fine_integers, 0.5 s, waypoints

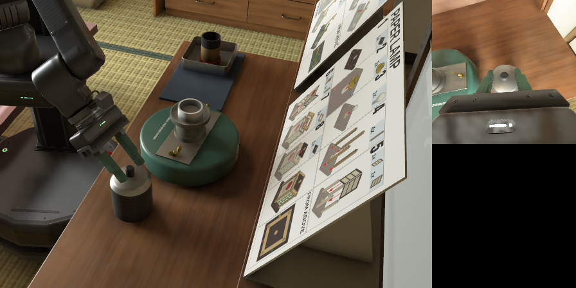R 590 427 123, 32 61 -72, 89 -46 0, 46. Camera 1293 582 849, -74 2 -68, -2 100 5
59018,42714,12346,-22225,-13536,-9010,4646

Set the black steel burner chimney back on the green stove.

59038,42702,12341,-22222,-13535,-9011,846
